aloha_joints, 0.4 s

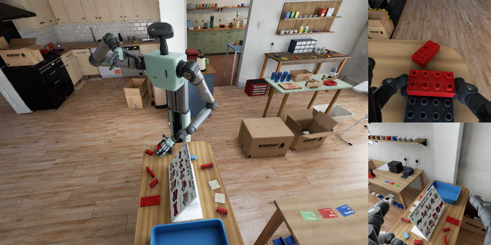R joints 97 51 -42 133 -58 6 -144, 430 0 1570, 41 86 -29, 90 -43 1, 116, tips 0 -68 145, 23 102 129, 0 66 147, -23 102 129. L joints -20 28 -18 99 -32 -7 94, 385 92 850, 48 -68 -55, -83 -56 -4, 61, tips 0 42 145, 23 -81 144, 0 -36 147, -23 -82 144. Torso joints 921. Base. Camera 1146 782 1883, -69 -40 -61, -48 88 -3
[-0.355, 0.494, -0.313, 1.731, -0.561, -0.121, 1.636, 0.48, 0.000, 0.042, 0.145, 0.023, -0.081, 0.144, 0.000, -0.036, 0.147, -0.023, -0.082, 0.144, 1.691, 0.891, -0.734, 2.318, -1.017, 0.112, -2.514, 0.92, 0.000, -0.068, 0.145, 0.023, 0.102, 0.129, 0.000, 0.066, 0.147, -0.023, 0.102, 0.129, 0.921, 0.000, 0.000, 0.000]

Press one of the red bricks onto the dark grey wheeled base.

[-0.353, 0.494, -0.313, 1.728, -0.562, -0.120, 1.636, 0.56, 0.000, 0.049, 0.145, 0.023, -0.088, 0.140, 0.000, -0.045, 0.147, -0.023, -0.089, 0.140, 1.691, 0.890, -0.734, 2.319, -1.017, 0.112, -2.513, 0.71, 0.000, -0.056, 0.145, 0.023, 0.103, 0.129, 0.000, 0.049, 0.146, -0.023, 0.103, 0.129, 0.921, 0.000, 0.000, 0.000]
